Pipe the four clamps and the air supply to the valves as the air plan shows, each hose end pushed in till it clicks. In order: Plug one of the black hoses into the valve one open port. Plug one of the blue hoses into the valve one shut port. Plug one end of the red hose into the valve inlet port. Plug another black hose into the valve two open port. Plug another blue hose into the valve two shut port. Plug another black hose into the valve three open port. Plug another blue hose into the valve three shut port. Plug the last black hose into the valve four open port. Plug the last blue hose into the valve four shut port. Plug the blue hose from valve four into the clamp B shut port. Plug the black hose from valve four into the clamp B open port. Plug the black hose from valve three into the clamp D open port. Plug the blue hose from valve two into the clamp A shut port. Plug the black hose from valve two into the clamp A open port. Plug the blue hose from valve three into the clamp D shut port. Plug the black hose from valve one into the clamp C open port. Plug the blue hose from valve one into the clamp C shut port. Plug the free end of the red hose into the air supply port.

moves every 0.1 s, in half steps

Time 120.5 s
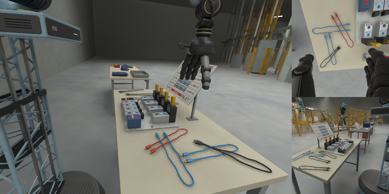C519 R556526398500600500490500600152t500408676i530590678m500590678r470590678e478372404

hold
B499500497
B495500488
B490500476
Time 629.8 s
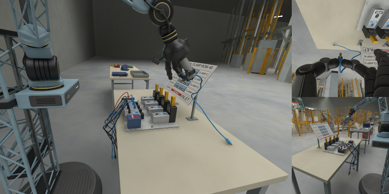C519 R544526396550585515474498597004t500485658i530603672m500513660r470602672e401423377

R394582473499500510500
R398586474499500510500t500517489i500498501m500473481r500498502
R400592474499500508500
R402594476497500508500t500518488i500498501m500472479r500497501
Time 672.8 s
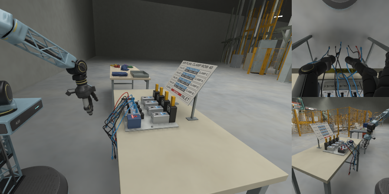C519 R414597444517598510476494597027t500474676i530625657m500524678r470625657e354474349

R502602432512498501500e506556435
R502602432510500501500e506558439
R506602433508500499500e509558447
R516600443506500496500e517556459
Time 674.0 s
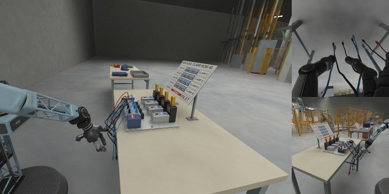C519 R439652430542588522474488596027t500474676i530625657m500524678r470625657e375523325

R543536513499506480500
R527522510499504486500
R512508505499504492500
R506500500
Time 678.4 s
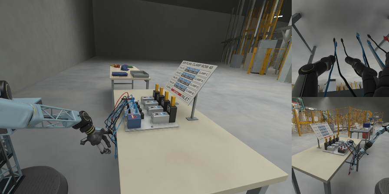C519 R444656431549585520477490597027t500474676i530625657m500524678r470625657e379537323

hold
hold
hold
hold
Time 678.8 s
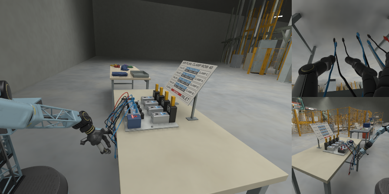C519 R444656431549585520477490597027t500474676i530625657m500524678r470625657e379537323

hold
hold
hold
hold
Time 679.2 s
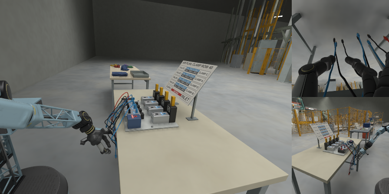C519 R444656431549585520477490597027t500474676i530625657m500524678r470625657e379537323

hold
hold
hold
hold
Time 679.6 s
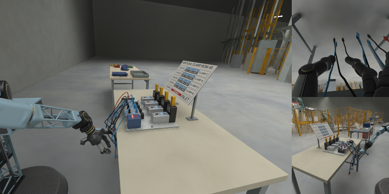C519 R444656431549585520477490597027t500474676i530625657m500524678r470625657e379537323

hold
hold
hold
hold
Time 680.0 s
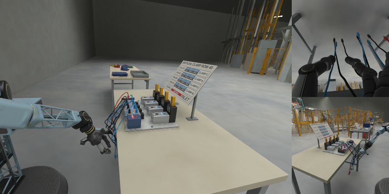C519 R444656431549585520477490597027t500474676i530625657m500524678r470625657e379537323

hold
hold
hold
hold
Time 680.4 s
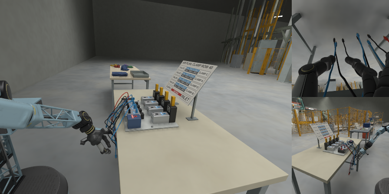C519 R444656431549585520477490597027t500474676i530625657m500524678r470625657e379537323

hold
hold
hold
hold
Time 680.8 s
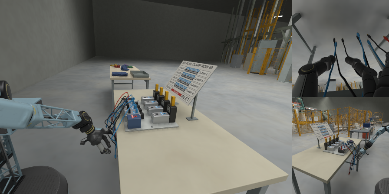C519 R444656431549585520477490597027t500474676i530625657m500524678r470625657e379537323

hold
hold
hold
hold
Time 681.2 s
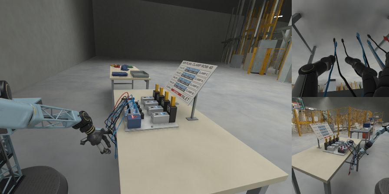C519 R444656431549585520477490597027t500474676i530625657m500524678r470625657e379537323

hold
hold
hold
hold
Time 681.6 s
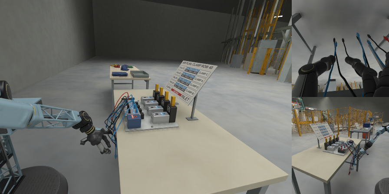C519 R444656431549585520477490597027t500474676i530625657m500524678r470625657e379537323

hold
hold
hold
hold
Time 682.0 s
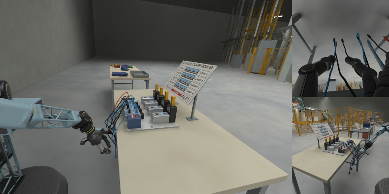C519 R444656431549585520477490597027t500474676i530625657m500524678r470625657e379537323

hold
R500502500
R504514500500504500500
R506530502502508500500
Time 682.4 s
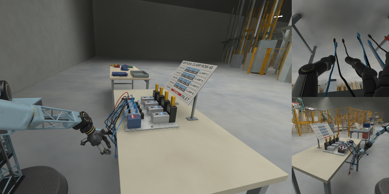C519 R445658431550585519478490597027t500474676i530625657m500524678r470625657e379539323

R510554503504514498500
R514572503506518498500
R516584505506522498500e512620495
R520586505506522496500
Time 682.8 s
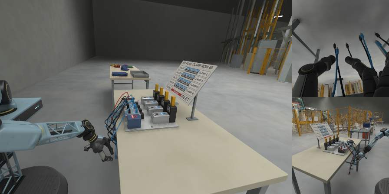C519 R448673432553583516492486599027t500474676i530625657m500524678r470625657e382558323

R524574502506518496500
R530556500504514498500
R534534500502508498500
R536518500e509522511
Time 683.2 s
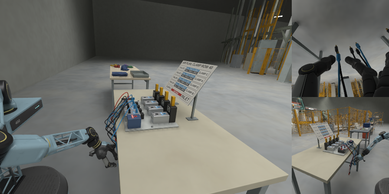C519 R454684432556582513500484599027t500474676i530625657m500524678r470625657e384574325

R530506498
R518502499
R510500499
hold
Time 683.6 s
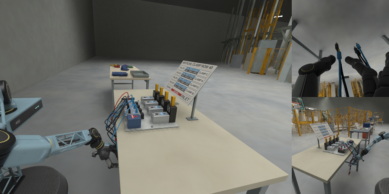C519 R459685432556582513500484599027t500474676i530625657m500524678r470625657e385575326

hold
hold
hold
hold
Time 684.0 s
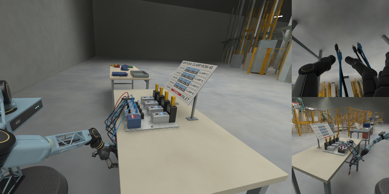C519 R459685432556582513500484599027t500474676i530625657m500524678r470625657e385575326

hold
hold
hold
hold
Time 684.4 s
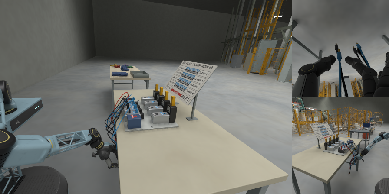C519 R459685432556582514500484599027t500474676i530625657m500524678r470625657e385575326

hold
hold
hold
hold
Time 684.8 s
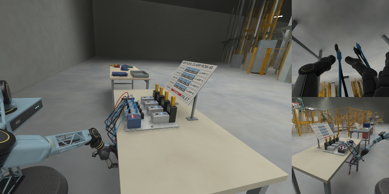C519 R459685432556582514500484599027t500474676i530625657m500524678r470625657e385575326

hold
hold
hold
hold
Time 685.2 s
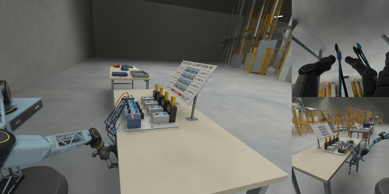C519 R459685432556582513500484599027t500474676i530625657m500524678r470625657e385575326

hold
hold
hold
hold
